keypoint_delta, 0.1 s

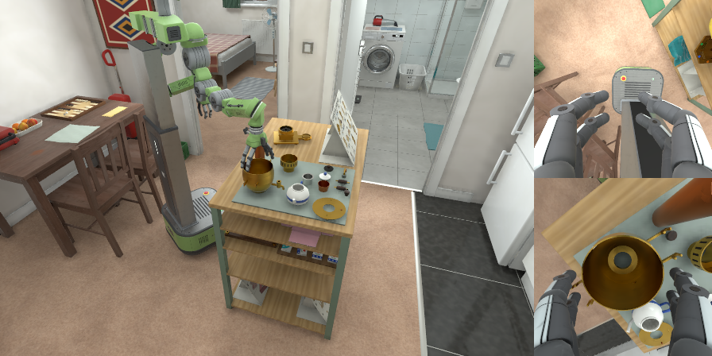R -53 765 1201, 0 100 0, 75 0 66, 126, tips 18 -74 147, 18 74 147, -18 74 147, -18 -74 147. L -440 899 2010, 0 100 0, 59 0 -80, 40, tips 18 28 146, 18 -28 146, -18 -28 146, -18 28 146. Base. Camera 1794, -1 58 81, 100 2 0

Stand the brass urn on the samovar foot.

R500500500t500498499i500502499m500502499r500498499 L500500500497500503503500496t500500500i500500500m500500500r500500500 B500500500
